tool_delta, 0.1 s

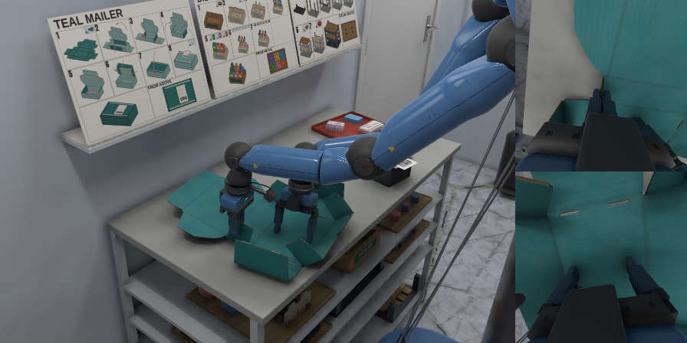R 103 823 1151, -12 97 -23, -89 0 46, 87. L -56 784 1113, -6 100 3, 48 0 88, 7. Base. Camera 840, 0 48 88, 100 0 0

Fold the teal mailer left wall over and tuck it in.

R495498512500500500501 L473499493500503500493
